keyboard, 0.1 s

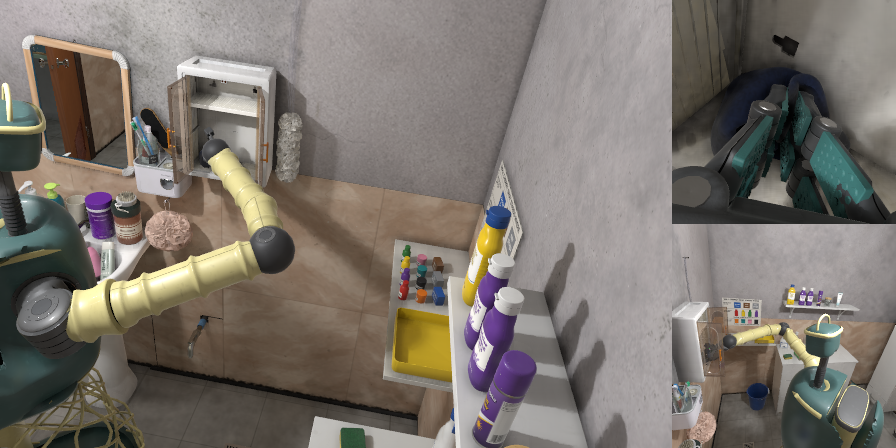R -328 853 1663, -18 46 87, 98 0 21, 7. Base. Camera 2110, 6 55 83, 99 -11 0

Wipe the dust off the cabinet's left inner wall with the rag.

> a3 r7 s1 i1 j1 x3
